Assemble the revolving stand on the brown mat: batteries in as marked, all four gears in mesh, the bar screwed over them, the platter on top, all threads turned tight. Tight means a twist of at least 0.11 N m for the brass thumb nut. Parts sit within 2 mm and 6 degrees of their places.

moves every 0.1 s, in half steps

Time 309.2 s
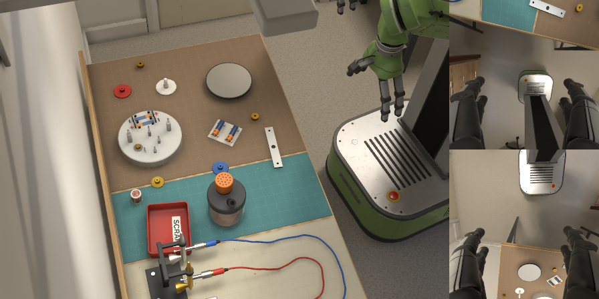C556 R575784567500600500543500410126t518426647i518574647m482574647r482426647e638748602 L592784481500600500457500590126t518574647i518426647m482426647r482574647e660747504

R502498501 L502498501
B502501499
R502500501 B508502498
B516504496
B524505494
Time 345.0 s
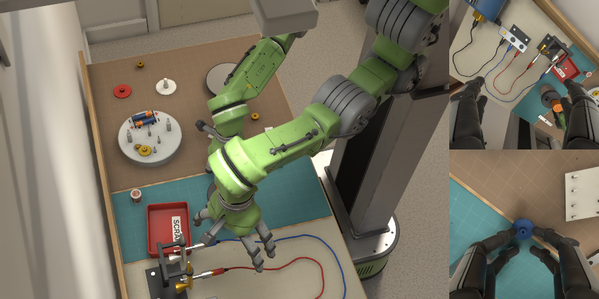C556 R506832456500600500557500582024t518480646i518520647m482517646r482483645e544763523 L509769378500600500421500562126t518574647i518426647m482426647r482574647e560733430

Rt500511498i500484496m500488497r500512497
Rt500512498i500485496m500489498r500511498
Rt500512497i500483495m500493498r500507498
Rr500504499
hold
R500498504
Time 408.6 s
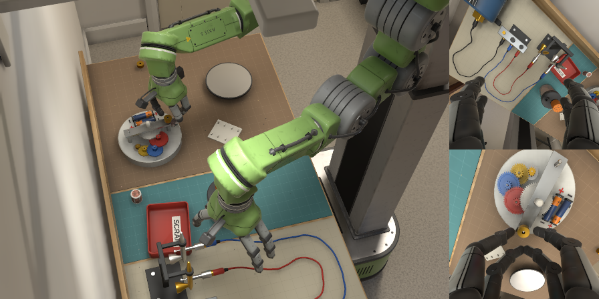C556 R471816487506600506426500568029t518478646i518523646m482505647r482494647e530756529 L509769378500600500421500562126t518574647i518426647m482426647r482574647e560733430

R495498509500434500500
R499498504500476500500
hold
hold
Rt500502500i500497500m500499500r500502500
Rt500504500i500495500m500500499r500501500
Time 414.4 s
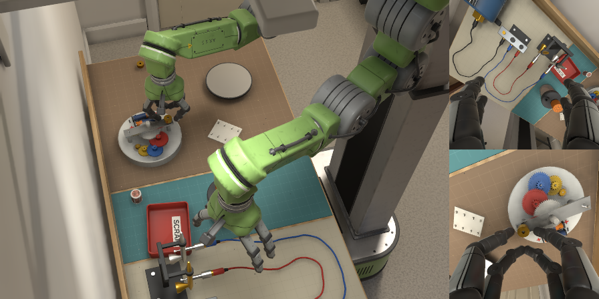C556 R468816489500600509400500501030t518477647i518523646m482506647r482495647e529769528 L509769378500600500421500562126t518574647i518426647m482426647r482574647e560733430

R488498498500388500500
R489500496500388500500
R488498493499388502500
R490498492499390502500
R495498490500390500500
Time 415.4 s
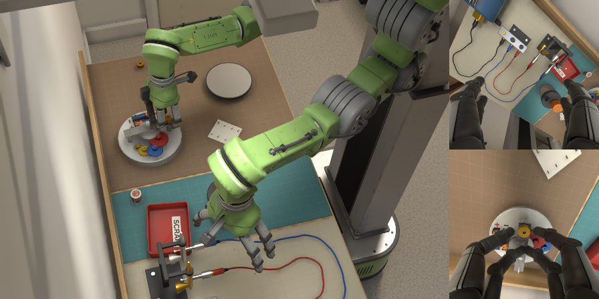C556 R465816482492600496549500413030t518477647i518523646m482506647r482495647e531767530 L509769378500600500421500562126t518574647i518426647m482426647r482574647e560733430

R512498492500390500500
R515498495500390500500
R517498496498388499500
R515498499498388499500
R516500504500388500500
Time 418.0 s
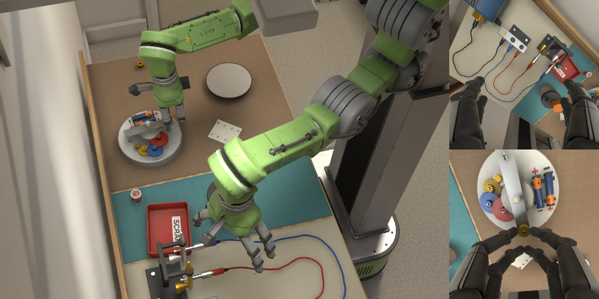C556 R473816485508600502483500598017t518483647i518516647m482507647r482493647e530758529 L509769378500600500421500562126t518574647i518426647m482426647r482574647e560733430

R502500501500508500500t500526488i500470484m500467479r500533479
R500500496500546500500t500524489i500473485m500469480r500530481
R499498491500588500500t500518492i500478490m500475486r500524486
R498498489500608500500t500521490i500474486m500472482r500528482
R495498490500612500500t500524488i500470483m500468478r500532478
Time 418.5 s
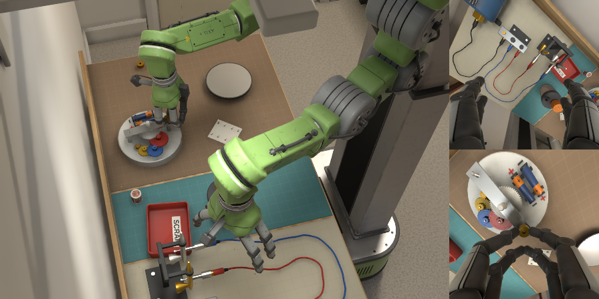C556 R473816483508600497536500593013t518486646i518515646m482505647r482495646e530760530 L509769378500600501421500562126t518574647i518426647m482426647r482574647e560733430

R493498491500612500500t500527485i500466479m500464474r500536474
R490498492500612500500t500529483i500462476m500461470r500539470
R489498496499612502500t501532481i500459472m500458466r500542466
R488498498499612502500
R487498501500612500500
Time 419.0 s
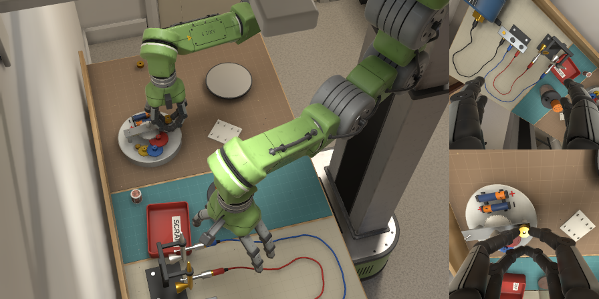C556 R469816480501600491599500515012t518487646i518514646m482505646r482496646e531764530 L509769378500600500421500562126t518574647i518426647m482426647r482574647e560733430

R488498504500612500500
R488498508500612500500
R489498511500612500500
R491498512500612500500
R493498512500604500500
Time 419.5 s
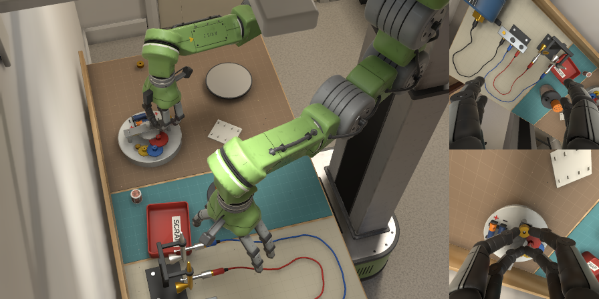C556 R465816481494600494570500429012t519487646i518515646m482505646r482496646e531767530 L509769378500600500421500562126t518574647i518426647m482426647r482574647e560733430

R496498509498564499500
R500498504498524499500
R502498501500504500500t500528484i500462476m500461470r500538471
Rt500531481i500459471m500458465r500541466
R501498503500508500500
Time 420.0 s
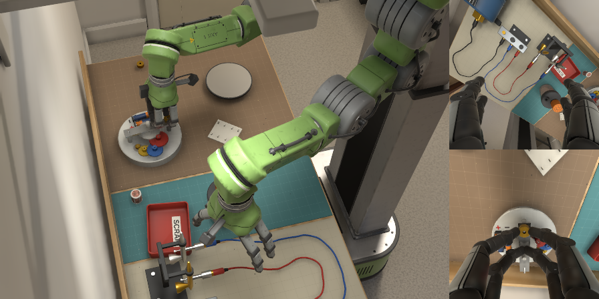C556 R464816483492600497538500407012t518487646i518514646m482505646r482496646e531767530 L509769378500600500421500562126t518574647i518426647m482426647r482574647e560733430

R502498507500548500500
R499498513500590500500i500459472m500458466
R502498516500610500500
R504498517500608500500
R503498510500568500500
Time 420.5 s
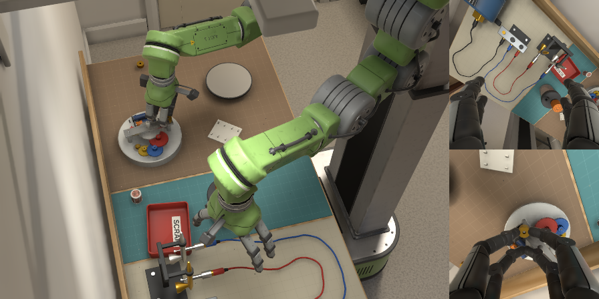C556 R465816486492600503464500407012t518487646i518514645m482505646r482496646e531767529 L509769378500600500421500562126t518574647i518426647m482426647r482574647e560733430

R500498504500524500500
hold
hold
Rt500495499i500498498
Rt500484499i500508499
Rt500485498i500508498
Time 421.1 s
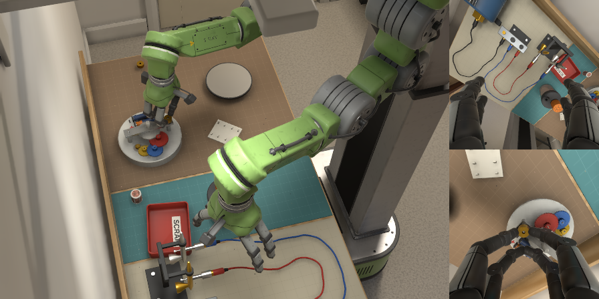C556 R465816486492600504455500411018t517482645i518515645m482505646r482496646e531767529 L509769378500600500421500562126t518574647i518426647m482426647r482574647e560733430

Rt500485499i500508498
R503498503t501499501i500507501
Rt501505502i500503503
Rt501507502i500500503
Rt500505501
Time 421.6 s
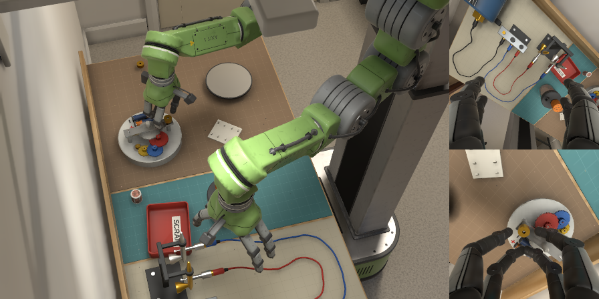C556 R465816486492600504455500411034t518475646i518525646m482505646r482496646e531767529 L509769378500600500421500562126t518574647i518426647m482426647r482574647e560733430

Rt500502500
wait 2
Rm500482487r500517488
Ri500501500m500513500r500487500
Rt500494500i500506500m500517500r500486500
Rt500489500i500512500m500523501r500481501
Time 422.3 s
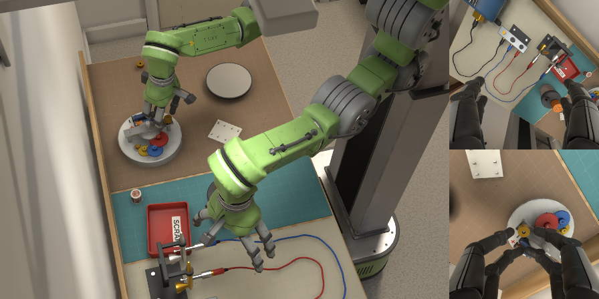C556 R465816486492600504455500411030t518477646i518523646m482508645r482492645e531767529 L509769378500600500421500562126t518574647i518426647m482426647r482574647e560733430

Rt500484500i500516500m500524501r500476501
Rt500483500i500518500m500522501r500476501
Rt500482500i500519500m500527501r500477500
R501500498498500499500t500482500i500519500m500534501r500479500
Rt500483500i500519500m500541498r500481500
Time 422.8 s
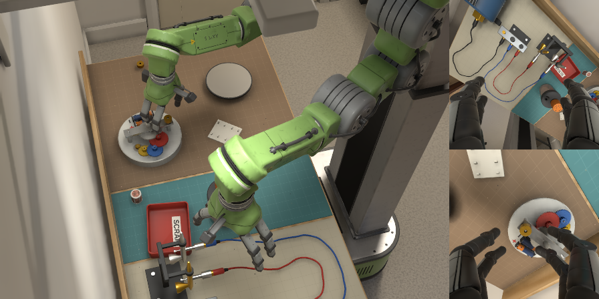C556 R465815487492600504454500411078t518453647i518546647m482527645r482459647e531767530 L509768379500600500421500562126t518574647i518426647m482426647r482574647e560733430

R500502496t500483500i500516500m500548496r500481500
Rt500482500i500519500m500563490r500482500
Rt500489501m500563485r500482500
Rm500556479r500491501
Rt500498500r500493500
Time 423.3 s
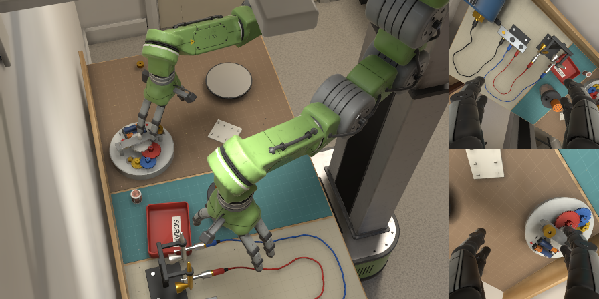C556 R465816487493600504454500411126t518428647i518574647m482578644r482428647e531768530 L509769379500600500421500562126t518574647i518426647m482426647r482574647e560733430

Rt500497499m500526483
Rm500519487
Rt500499499m500512491
R501488498t500507500m500487505r500506500
R500474500t500513500m500476507r500511500
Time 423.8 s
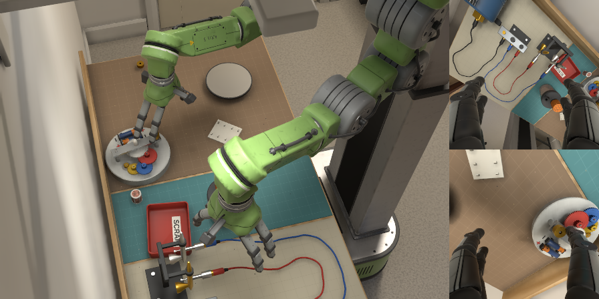C556 R465815486493600504454500411126t518427647i518576646m482589639r482427647e531767529 L509769378500600500421500562126t518574647i518426647m482426647r482574647e560733430

R494466515499494502500m500474507r500511499
R486468542500486500500t500508500i500499500m500481503r500510499
R480478563500464500500t500504500m500485501r500511500
R475490574500434500500t500504500m500487501r500512500
R474498578500412500500m500487500r500512500
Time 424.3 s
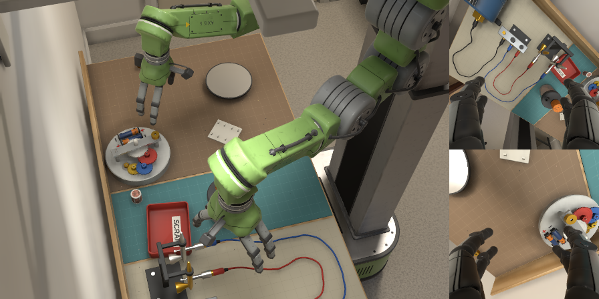C556 R460809498491600501481499402117t518441647i518574647m482556646r482445647e531767534 L509769378500600501421500562126t518574647i518426647m482426647r482574647e560733430

R474500578500406500500t500503500m500488500r500512500
R474500578502404501500t500505500m500488500r500512500
R475500576502404501500t500507500m500488500r500512500
R474500573501406503500t500508500m500488500r500512500
R473504575501404503500t500507500m500488500r500512500
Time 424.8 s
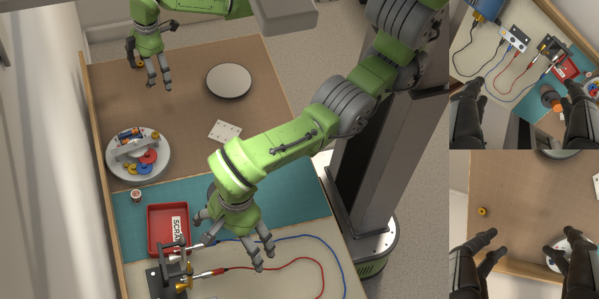C556 R453809518493600494564499423109t518449647i518574647m482539647r482463647e530765542 L509769378500600501421500562126t518574647i518426647m482426647r482574647e560733430

R473508575500404500500t500507500m500488500r500512500
R474512573500404500500t500506500m500488500r500506500
R478524569501412503500t500507500m500495500r500505500
R478540562501422503500t500507500m500495500r500504500
R485546544501444503500t500508500
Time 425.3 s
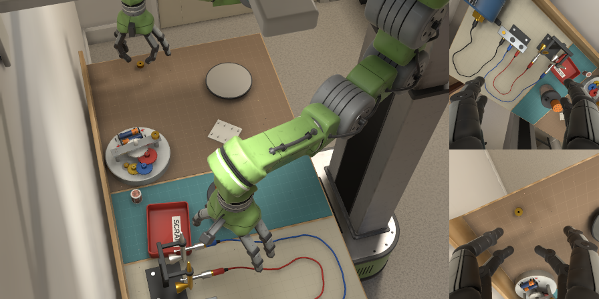C556 R447814535500600491599500490100t518458647i518574647m482526647r482473647e523762548 L509769379500600500421500562126t518574647i518426647m482426647r482574647e560733430

R495542519501472503500t500512500
R502528505t500512500
R504512501i500499500r500501500
Rt500507498i500483504m500487496r500513496
Rt500502500i500498500m500500501r500501500
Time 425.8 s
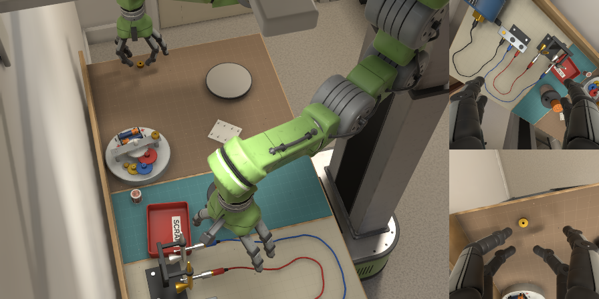C556 R446822539501600491600500509084t518473647i518573647m482523647r482477647e522763549 L509769378500600500421500562126t518574647i518426647m482426647r482574647e560733430

Rt500502500i500496499m500502500r500498500
Ri500496498
Ri500492498m500503500
Ri500490499
Ri500489499
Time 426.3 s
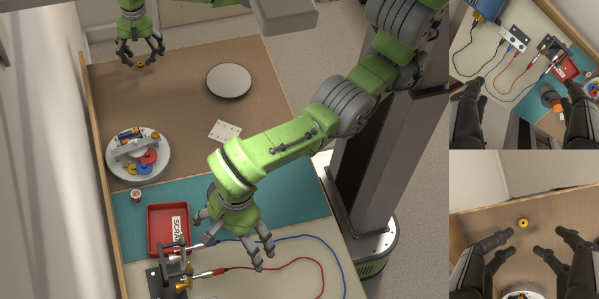C556 R446822539501600491600500509067t518476646i518559647m482523646r482477646e522763549 L509769378500600500421500562126t518574647i518426647m482426647r482574647e560733430

Ri500488500
Ri500487500
Ri500487500
Ri500488500
Ri500488500
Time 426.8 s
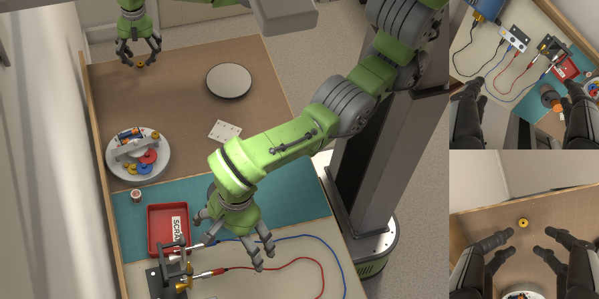C556 R446822539501600491600500509049t518476646i518541646m482523646r482477646e522763549 L509769378500600500421500562126t518574647i518426647m482426647r482574647e560733430

Ri500488500
Ri500488500e496512500
R500508500t500504499i500495499m500495499r500505499
R499522502t500516495i500482495m500479493r500521493
R499530502t501500500i500498500m500501500r500499500
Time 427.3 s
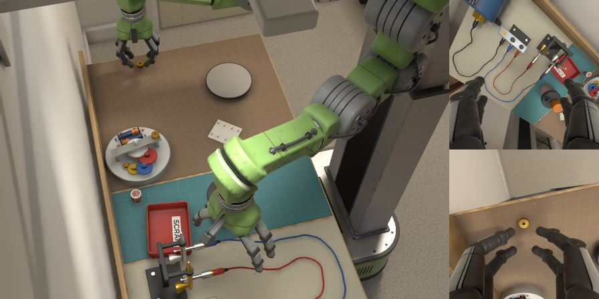C556 R445824539501600491600500509029t518481645i518526645m482517645r482482645e522765549 L509769378500600500421500562126t518574647i518426647m482426647r482574647e560733430

R501538503i500498502m500506502r500494502
R501532503t500491503i500503503
R504524501
R502514501
hold
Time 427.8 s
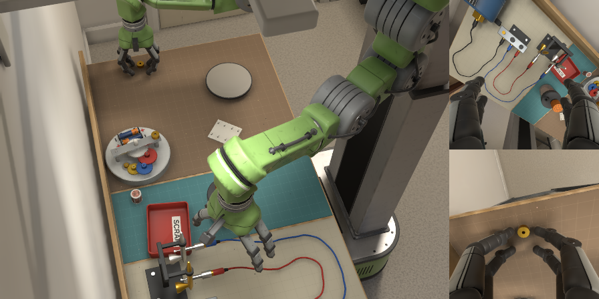C556 R445832540501600491600500509031t518477647i518523647m482523647r482477647e522766549 L509769378500600500421500562126t518574647i518426647m482426647r482574647e560733430

hold
Rt500501500i500499500m500499500r500501500
Rt500505500i500494500m500495500r500505500
Rt500505500
Rt500505500i500494500m500495500r500505500
Rt500505500i500494500m500494500r500505500
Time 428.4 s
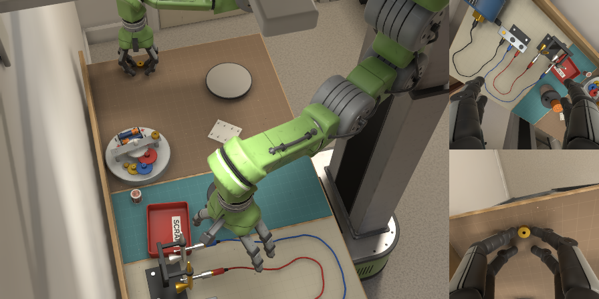C556 R445832540501600491600500509020t518482647i518518647m482519647r482481647e522766549 L509769378500600500421500562126t518574647i518426647m482426647r482574647e560733430

Rt500505500i500494500m500495500r500505500
Rt500501500i500499500m500494500r500505500
Ri500499499m500494500r500505500
Rm500494500r500505500
R502500501m500494500r500505500
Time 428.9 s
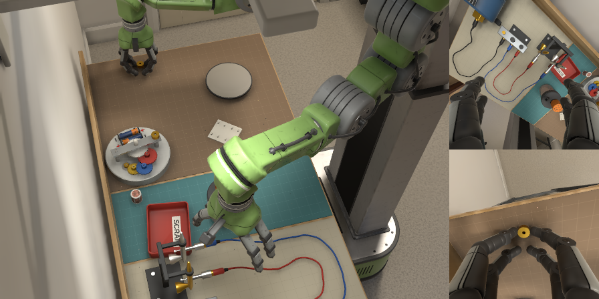C556 R445832540501600491600500509018t518483647i518517647m482510647r482488647e522766549 L509769378500600500421500562126t518574647i518426647m482426647r482574647e560733430

Rm500494500r500506500
Rr500506500
Rt500503499i500497499m500498499r500502499
Rt500508497i500490496m500491495r500508495
Rt500512495i500483493m500485491r500514492
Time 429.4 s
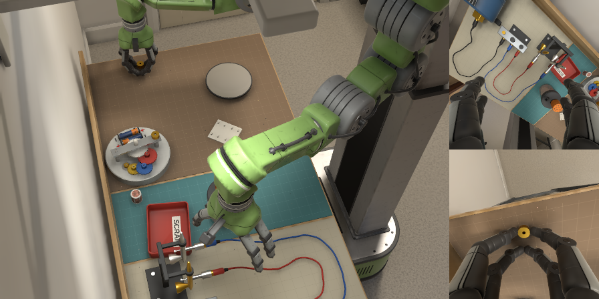C556 R445832540500600491600500509017t518483647i518517647m482506647r482493647e522766549 L509769378500600500421500562126t518574647i518426647m482426647r482574647e560733430

Rt500514495i500480492m500482491r500517491
Rt500513495i500481492
Rm500484492
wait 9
Rm500485492r500515492
Rm500486492r500514492
Ri500482493r500515492 L500500504t500497500i500504500m500503500r500496500
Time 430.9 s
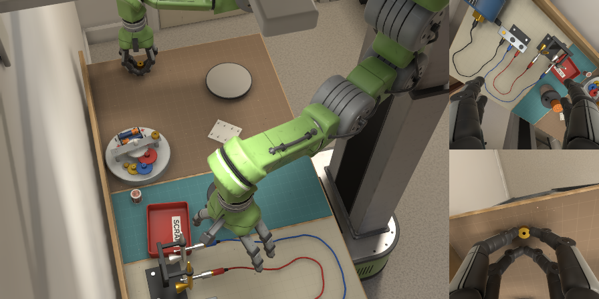C556 R445832540501600491600500509014t518485646i518515646m482504646r482494645e522766549 L509769379500600500421500562126t518574647i518426647m482426647r482574647e560733430

Rm500485492 L495502517t500491500i500509500m500509500r500491500
Rm500486492r500514492 L486506535500502500500t500488500i500512500m500512500r500488500
Rm500485492r500515493 L475512559500506500500t500490500i500511500m500511500r500489500
L468516578501508498500t500492500i500511500m500511500r500489500
L463520589503512499500t500494500i500511500m500511500r500489500
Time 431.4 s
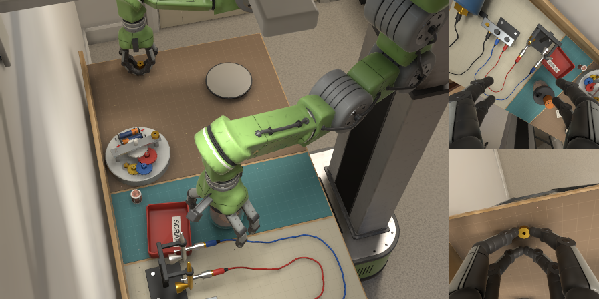C556 R445832540501600491600500509014t518485646i518515646m482504645r482493645e522766549 L503772393501600500424500565100t518559647i518443647m482442647r482557647e560736435

L460522592503516499500t500495500i500511500m500511500r500489500
L459522594503516499500t500494500i500511500m500511500r500489500
L459520594503516499500t500493500i500511500m500511500r500489500
L460522592503518497500t500492500i500511500m500511500r500489500
L460520592503518499500t500492500i500512500m500512500r500488500
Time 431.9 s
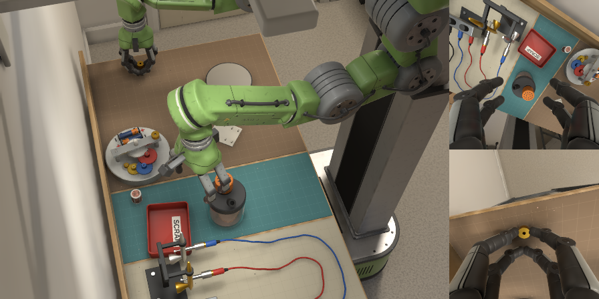C556 R445832540501600491600500509014t518485646i518515646m482504645r482493645e522766549 L491778418504600501436501577074t518549647i518459647m482459647r482541647e558740443

L460522592504516500500t500491500i500512500m500512500r500488500
Re498502499 L460520592504516500500t500491500i500512500m500512500r500488500e476504523
L460520592503516499500t500492500i500512500m500512500r500488500e475498525
L460520592503518499500t500489500i500506500m500506500r500494500e469500524
L460520592503518499500t500488500i500505500m500506500r500495500e467498524
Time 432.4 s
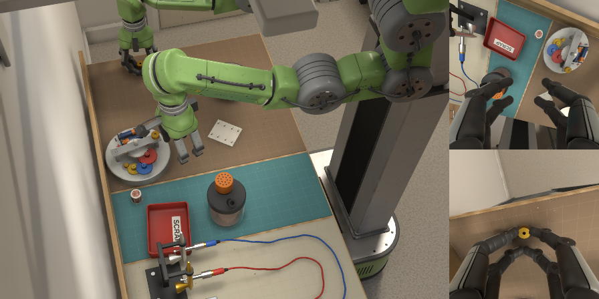C556 R445832540500600491600500509014t518485646i518515646m482504645r482493645e522767549 L480784443506600502449501586044t518534647i518474647m482474647r482526647e551741450

L460520592503516499500t500488500e464496527
L460522592503516499500t500496499i500509498m500509498r500491498e461498528
L461526588502516501500t500487495i500523492m500522492r500477492
L464536582502512501500t500496499i500504499m500503499r500496499
L467552573504508501500t500499501i500493502m500493502r500507502
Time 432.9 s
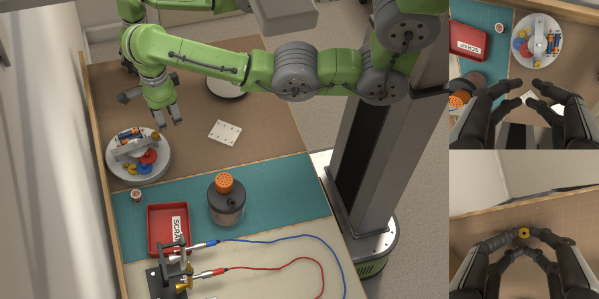C556 R445832540500600491600500509014t518485646i518515646m482504645r482493645e522767549 L469793467509600502461502592017t518520645i518488644m482487644r482512644e541742458

L477568549i500487504r500513504
L488572525
L496560509
L503540499m500499500
L503518497
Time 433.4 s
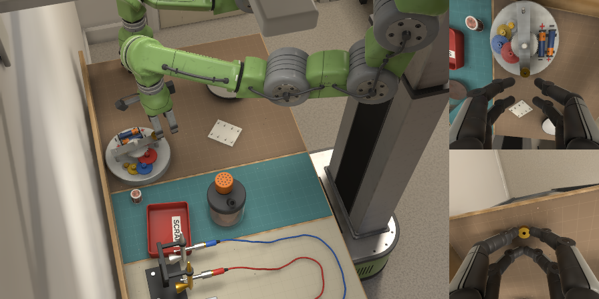C556 R445832540500600491600500509014t518485646i518515646m482504645r482493645e522767549 L467808473509600503462500592031t518524647i518477647m482477647r482523647e538749461

hold
L501498496499500502500
hold
L501502498
L498510499
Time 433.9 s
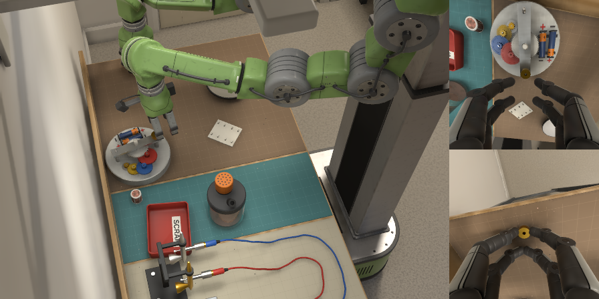C556 R445832540501600491600500509014t518485646i518515646m482504645r482493645e522767549 L467809473508600503462500592031t518524647i518477647m482476647r482523647e538750461

L496520500
L497526501
L500526500
L500520500
L503514499
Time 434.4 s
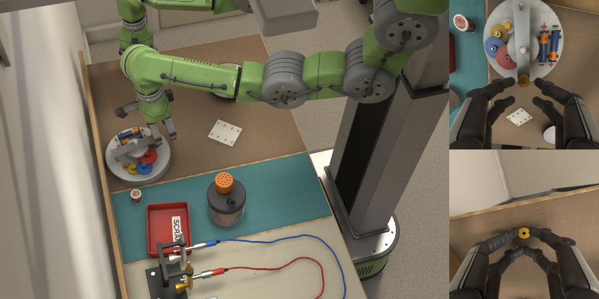C556 R445832540501600491600500509014t518485646i518515646m482504645r482493645e522767549 L465815473508600503462500592031t518524647i518477647m482476647r482523647e537752461

hold
L503502499
hold
hold
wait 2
L505498498
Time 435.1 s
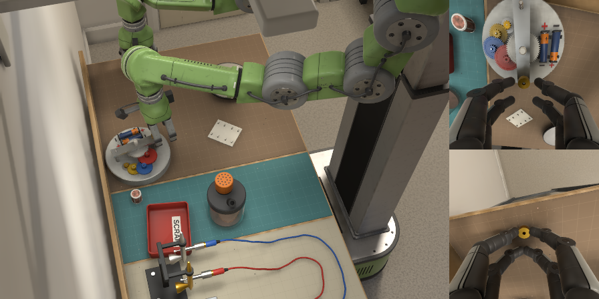C556 R445832540501600491600500509014t518485646i518515646m482504645r482493645e522767549 L465816473508600503462500592031t518524647i518477647m482476647r482523647e537752461

hold
hold
hold
L503498499t500496500i500503500m500503500r500497500
Lt500495500i500505500m500505500r500495500
Lt500495500m500505500
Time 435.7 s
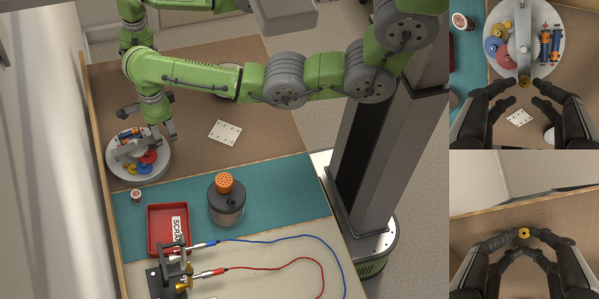C556 R445832540501600491600500509014t518485646i518515646m482504645r482493645e522767549 L466816473508600503462500592026t518521647i518479647m482478647r482521647e538752461

Lt500495500i500505500m500505500r500495500
Lt500495500i500505500m500505500r500495500
Lt500495500i500505500m500505500r500495500
Lt500500499i500505500m500505500r500495500
Li500500499m500505500r500495500
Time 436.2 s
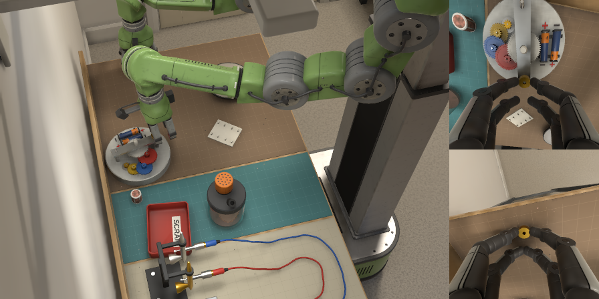C556 R445832540501600491600500509014t518485646i518515646m482504645r482493645e522767549 L466816473508600503462500592016t518517647i518484647m482486647r482513647e538752461

Lm500505500r500495500
Li500500499m500505500r500495500
Lt500501500m500505500r500495500
Li500499501m500505500r500495500
Lt500497499i500505498m500506497r500495497
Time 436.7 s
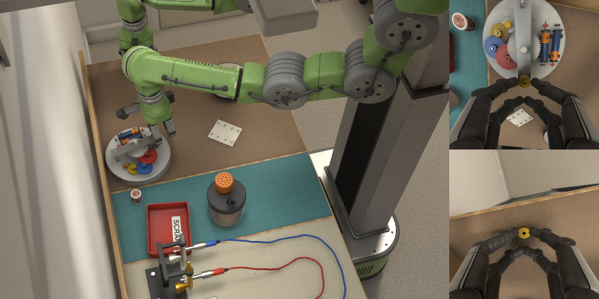C556 R445832540501600491600500509014t518485646i518515646m482504645r482493645e522767549 L466816473508600503462500592018t518518646i518483646m482492647r482507647e538752461

Lt500488496i500517494m500516492r500484492
Lt500481492i500527487m500525485r500475485
Lt500481492i500528486m500526484r500473484
Lm500526484
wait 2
L509496504
L515496506
